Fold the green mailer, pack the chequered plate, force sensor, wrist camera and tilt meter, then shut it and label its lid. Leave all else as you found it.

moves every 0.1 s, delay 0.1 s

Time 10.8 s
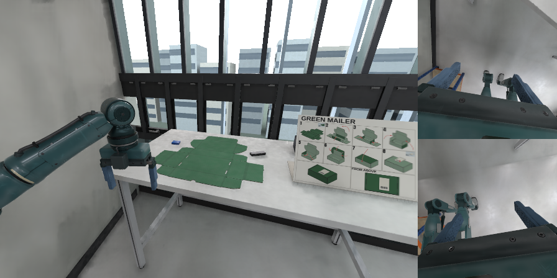C522 R603578280500600500600500496110e632533212 L446578348500600500600500498110e400553298 E502522

hold
R500498500 L500498500
R500492500e500492500 L500492500e500492500
R500484500e500483500 L500484500e500483500
R500477500e500477500 L500477500e500477500
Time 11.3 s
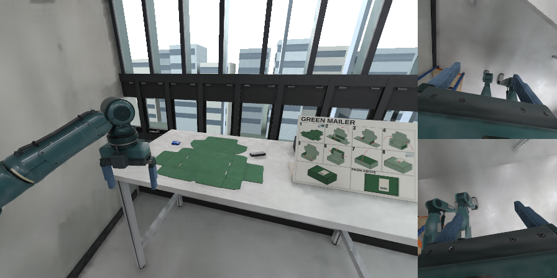C522 R603578280500600500600500496110e632534212 L446578348500600500600500498110e400554298 E502522

R500473500e500478501 L500473500e501475501
R500475500e500480501 L500475500e501478501
R500480500e500481501 L500480500e500481500
R500481500e500481500 L500482500e500481500
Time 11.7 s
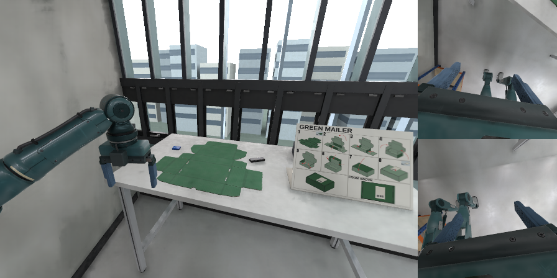C522 R603576280500600500600500496110e632534212 L446576348500600500600500498110e400553298 E502522

R500482500e500481500 L500482500e500481500
R500481500e500481500 L500481500e500481500
R500482500e500481500 L500482500e500482500
R500482500e500480500 L500482500e500481500
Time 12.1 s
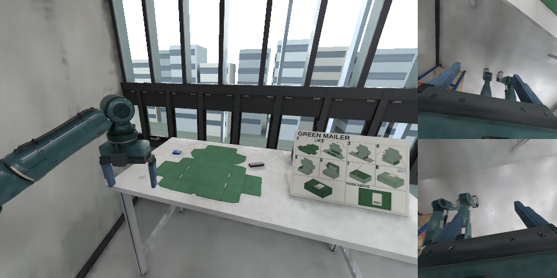C522 R603576280500600500600500496110e632534212 L446576348500600500600500498110e400553298 E502522

R500485500e500479499 L500485500e499482499
R500492500e500485499 L500492500e498489500
R500498500
hold
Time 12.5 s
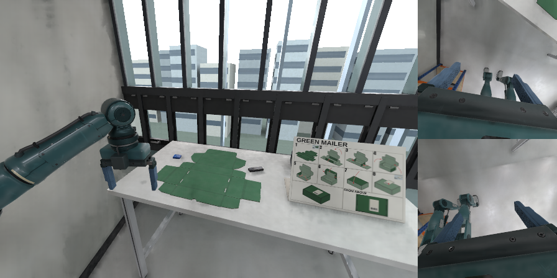C522 R603579280500600500600500496110e632533212 L446579348500600500600500498110e400554298 E502522

hold
hold
L500499500
B502502499
B506505498
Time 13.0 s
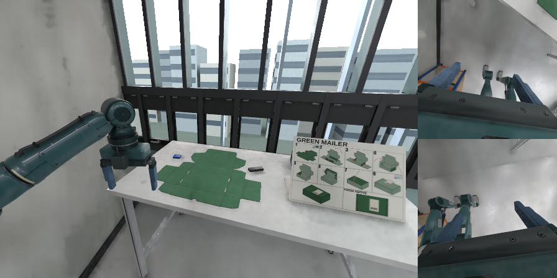C522 R603578280500600500600500496110e632533212 L446578348500600500600500498110e400553298 E502522

B511510497
B516515495
B521519494
B525523492
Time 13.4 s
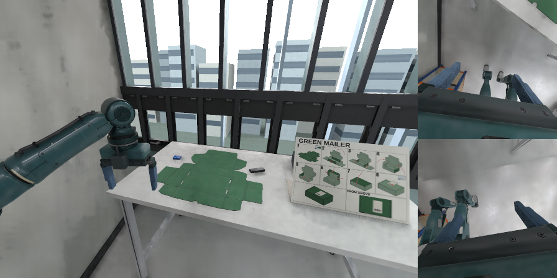C522 R603579280500600500600500496110e632533212 L446578348500600500600500498110e400553298 E502522

B529527491
B533530490
B536533489
B538535488
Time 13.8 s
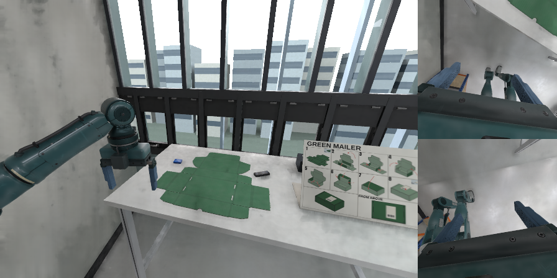C522 R603578280500600500600500496110e632533212 L446578348500600500600500498110e400553298 E502522

B540536487
B541537487
B541537488
B541537488
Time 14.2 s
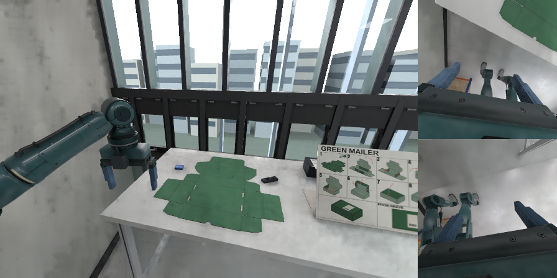C522 R603578280500600500600500496110e632533211 L446578348500600500600500498110e400553298 E502522

B540536488
L500500500 B538535488
B536532489
B533530489
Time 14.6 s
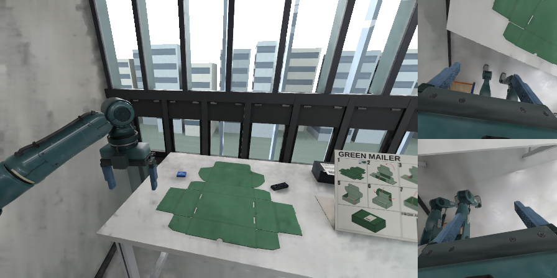C522 R603578280500600500600500496110e632533211 L446578348500600499600500498110e400553298 E502522

B530527491
B525523492
B521519493
B516515495
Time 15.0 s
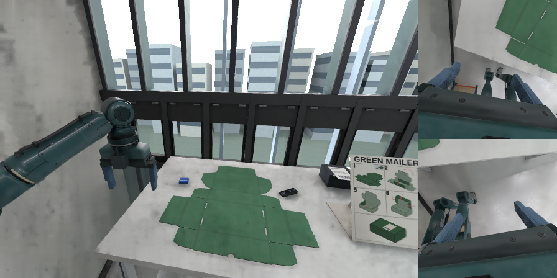C522 R603578280500600500600500496110e632533211 L446578348500600499600500498110e400553298 E502522

B511510497
B506505498
hold
hold
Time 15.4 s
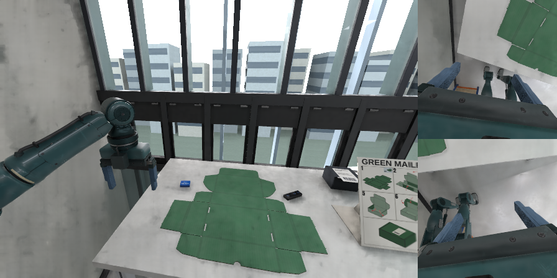C522 R603578280500600500600500496110e632533211 L446578348500600499600500498110e400553298 E502522

hold
hold
hold
E496509
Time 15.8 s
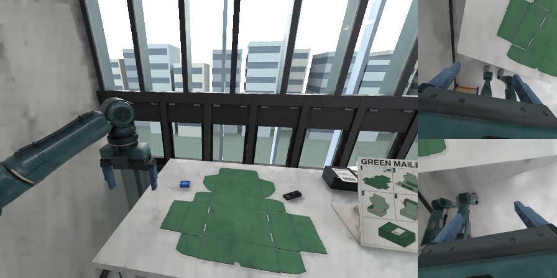C522 R603578280500600500600500496110e632533212 L446578348500600500600500498110e400553298 E502522

E484532
E470562
E459584
E459585
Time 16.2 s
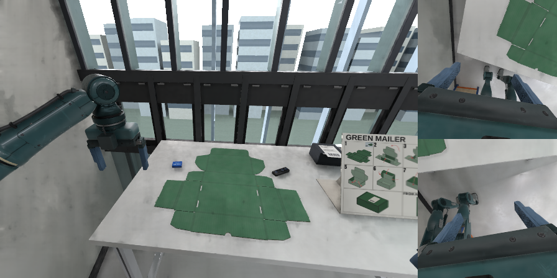C531 R598575288500600500600500504110e633529222 L437575344500600500600500505110e395550291 E498531

E470563
hold
hold
hold
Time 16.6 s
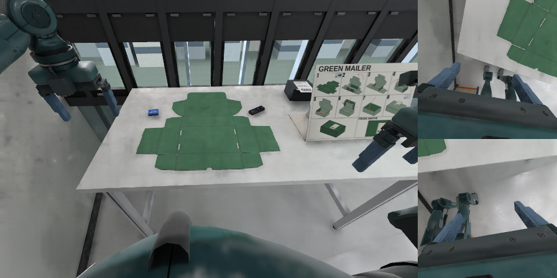C546 R590569302500600500599500516110e632524241 L423569338500600500598500518110e388544279 E490546

hold
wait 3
R499500500
R496501502500502503500
R490502505500504506500
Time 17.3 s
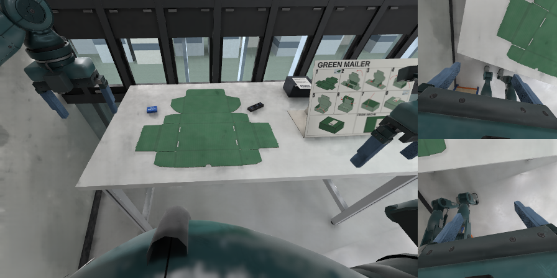C546 R589569303500600500599500516110e632524242 L423569337500600500598500518110e388544279 E490546

R484502508500507510500
R477501512499510514500
R471500515498513517500
R466499518497516521500
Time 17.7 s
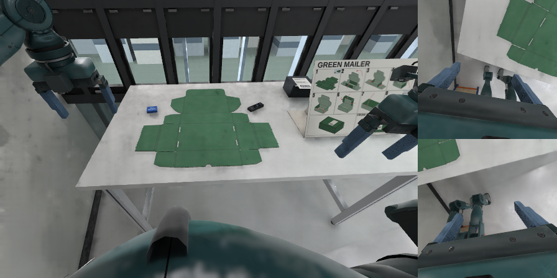C546 R581570307483599500598517504110e633525245 L423569337500600500598500518110e388544279 E490546

R460496521494519524500
R456490524491521527500
R453485528488524530500
R452480532484527533500
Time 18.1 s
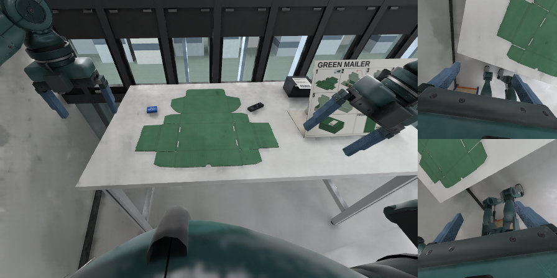C546 R564567317449586501583549474110e633531253 L423569337500600500598500518110e388544279 E490546

R453474537479528535500
R455470543473529536500
R458467549467530537500e491519533 Le499500500
R463466555462530538500e490515533
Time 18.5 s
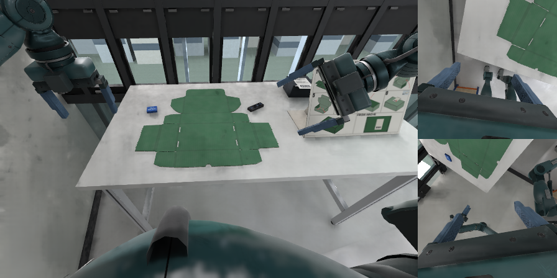C546 R544556333414551506531562428110e631539265 L423569337500600500598500518110e388544279 E490546

R469467561458529538500e487514533
R475472567453528538500e483515536
R481480573448526539500e480515536
R485490576446524539500e477514536
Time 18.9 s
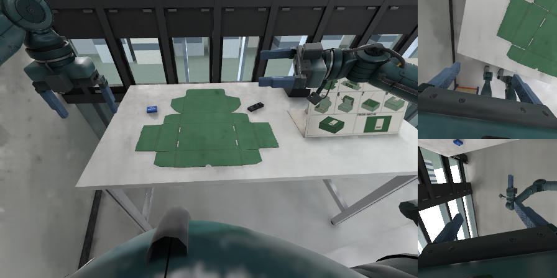C546 R532543360404508526474503404110e625545280 L423569337500600500598500518110e388544279 E490546

R488503577444523538500e474514535
R490515575443523538500e472511534
R491527571443523537500
R491540565443523537500
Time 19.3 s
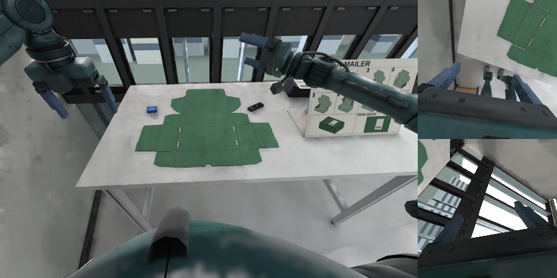C546 R527546392419492558472418450110e614550296 L423569337500600500598500518110e388544279 E490546

R490548556445523535500
R489556545447524533500
R488559535450526531500e463503524
R487562524452527528500e462501522
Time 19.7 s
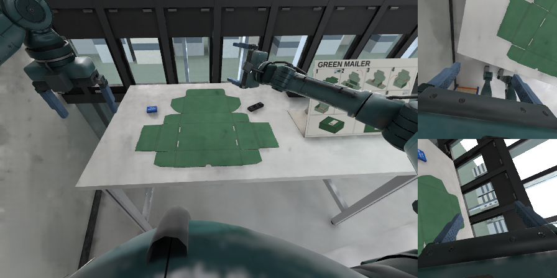C546 R522567414443514581518406528110e599553308 L423569337500600500598500518110e388544279 E490546

R487558514456528525500e463499519
R487557504459529522500e463497517
R487552496463529519500e464496514
R488543490467529516500e465495512
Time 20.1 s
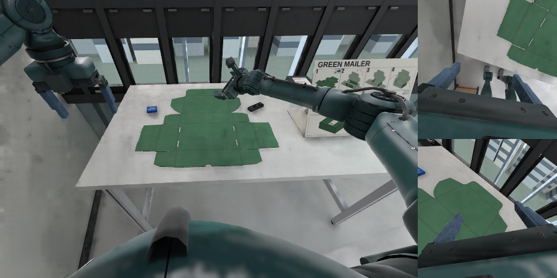C546 R516592419465549580565451558110e583553317 L423569337500600500598500518110e388544279 E490546

R488537486471528513500e466493510
R488529485475527510500e465492509
R489521484478525507500e468491506
R490514483482522505500e471490505
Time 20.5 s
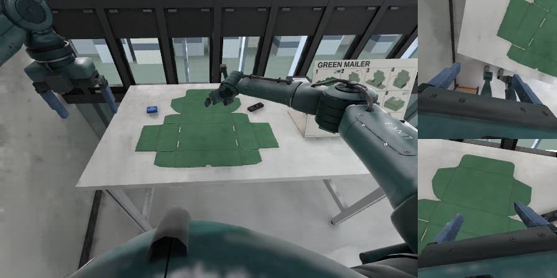C546 R511607413483574565592487538110e568551321 L423569337500600500598500518110e388544279 E490546

R492509485485520504500e474489503
R493505487488517503500e479491501
R495503489491514502500e482494502
R496501492494511501500e487495500
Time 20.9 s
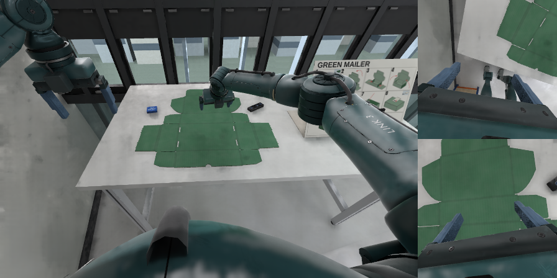C546 R508610407495586551599499513110e557547323 L423569337500600500598500518110e388544279 E490546

R497500494496507501500
R498500496498504500500
hold
hold
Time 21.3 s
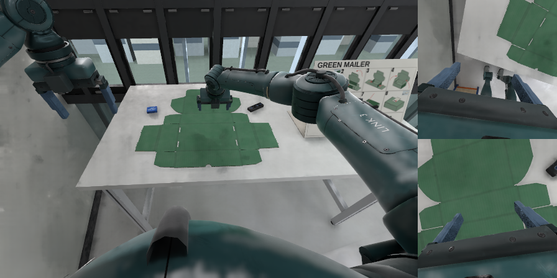C546 R506611405499588547600500503110e553546323 L423569337500600500598500518110e388544279 E490546

hold
hold
R500500500500500500490 L514508493500510502494e500495501
L529516487500521505486e501492502
L538520483500527506500e503487504
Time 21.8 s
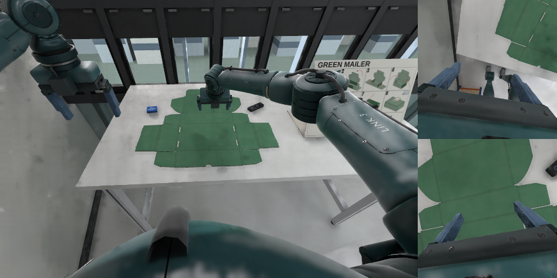C546 R506610405499588547600500503104e553545323 L427571335498600500600502508104e388543279 E490546

L542522481501530506488e505483506
Re500500500 L543523480501530507500e509483509
L543524481502530507492e514491513
L543523482503530506500
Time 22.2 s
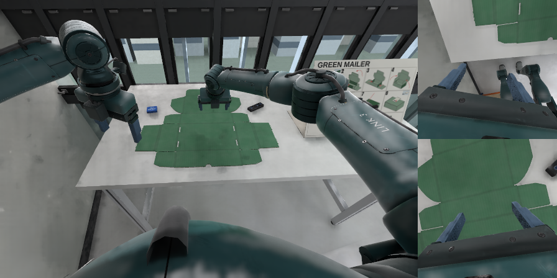C546 R506610405499588547600500503100e553545323 L444581328488599504593513466083e390537282 E490546

L543523482503530505493
L544523482504531505500
L544523483504531504500
L544523483505530504500
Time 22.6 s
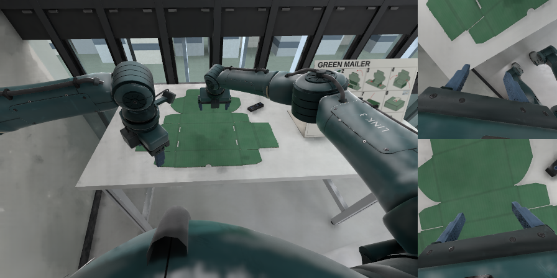C546 R506610405499588547600500503100e553545323 L463590320484597516567523429073e399539289 E490546

L545523482506530503500
L545522483506530503500
L545523483506530502497
L541521484506527501500e529505511
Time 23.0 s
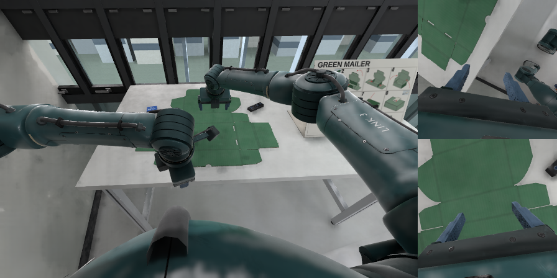C546 R506610405499588547600500503100e553545323 L482600313490595530528532410073e411544296 E490546

L535517486505523500500e525504508
L521510492503514500500
L508503497
hold
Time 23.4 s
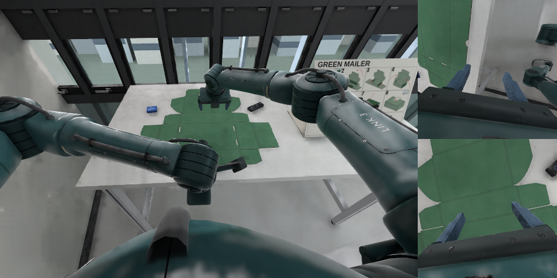C546 R506610405499588547600500503100e553545323 L495606308498593538503538407070e422546299 E490546

hold
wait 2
R499513500
R497525499
R496530498
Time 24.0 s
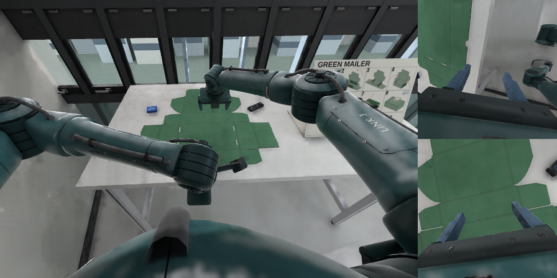C546 R506612405499588547600500503100e553547323 L495606308499593538503538407070e422546300 E490546

R496526498500499500500
R498521498
R498517499
R499514500
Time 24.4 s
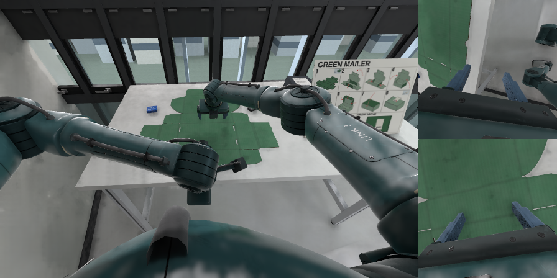C546 R505623404499588547600500504100e549553321 L495606308499593538503538407070e422546299 E490546

R500513500
R501510499
R501510499499500500500
hold
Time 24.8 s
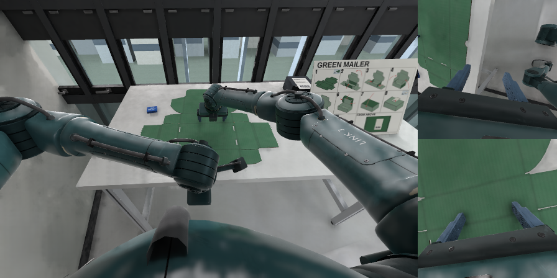C546 R505626405498588548600500503100e547556321 L495606308499593538503538407070e422546300 E490546

hold
R500510486491500499500e498499499 L497510500
R499510472484500499500e500496501 L495517499
R498510462482500499500 L496513499
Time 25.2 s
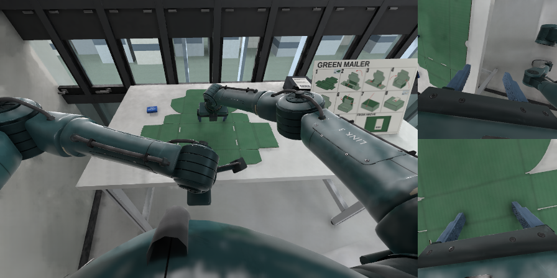C546 R505626404498589545600500503100e547555321 L494607308499593538503538407070e421547300 E490546

R499509459484500499500
R500509459486500499500
R501508460487499499500
R501509460487500499500 L500500500
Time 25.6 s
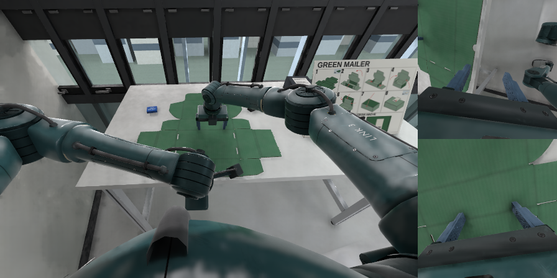C546 R504627389499597525600500503100e553552322 L493611308499593538503538407070e421548299 E490546

R501508461489500499500
R501508460489500499500e513499500
R502508460490499499500e515498499
R502508461490500499500e514500498
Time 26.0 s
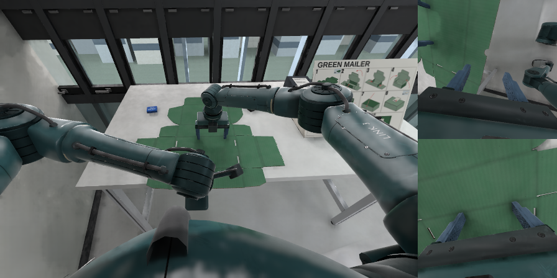C546 R504627374499599511600500503100e559551322 L493611307499593538503538407070e421548299 E490546

R503507464491500499500
R502507476
hold
hold
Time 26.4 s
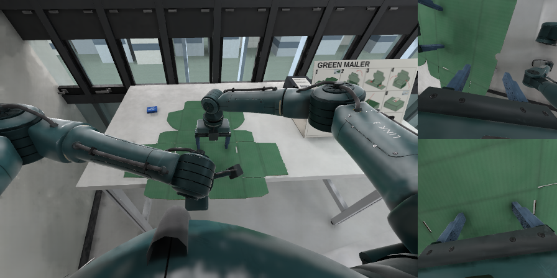C546 R504628362500600502600500503100e564551322 L493611307499593538503538407070e421549299 E490546

hold
R502507486
R504507477
R505507472
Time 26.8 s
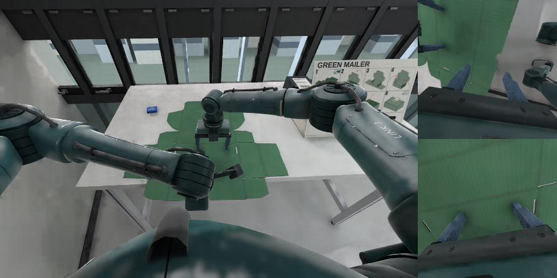C546 R504628360500600502600500503100e565551322 L493611307499593538503538407070e421549299 E490546

R506506474
R504507481
hold
hold
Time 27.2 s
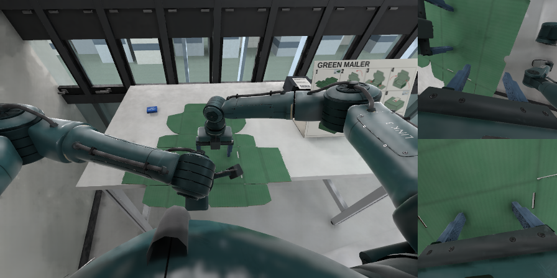C546 R506628352500600502600500503100e570550321 L493611307499593538503538407070e421549299 E490546

hold
R502497501 L498513497503501500500
R501488506 L496526494507502500500
R499487519e492491503 L496530493509501500500
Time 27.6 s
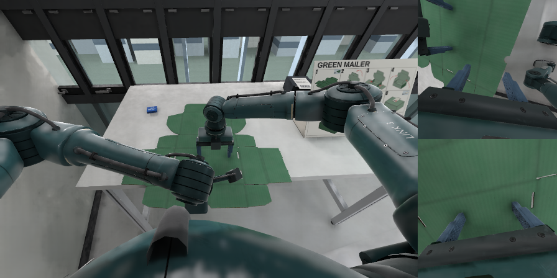C546 R506627352500600501600500503100e570550321 L493615306499591540502540409070e421550299 E490546

R498494527499501500500 L497528495510501500500
R498499531 L498524499511501500500
R498500531 L499519503510500500500
R498500530 L500512511507500500500
